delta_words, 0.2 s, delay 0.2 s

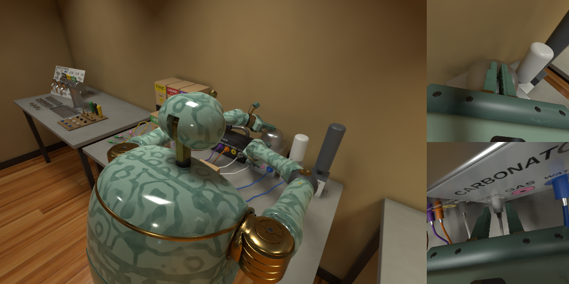R 234 662 909, 11 79 60, 75 33 -57, 28. L 327 479 969, 94 31 14, 15 0 -99, 6. Base. Camera 732, 2 51 86, 100 -4 0

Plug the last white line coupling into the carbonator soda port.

R left 11 up 44 near 44 tipnear 4 ccw 2 tipleft 2 L left 22 up 17 near 10 tipnear 1 cw 2 tipleft 6 open 2 B500500500
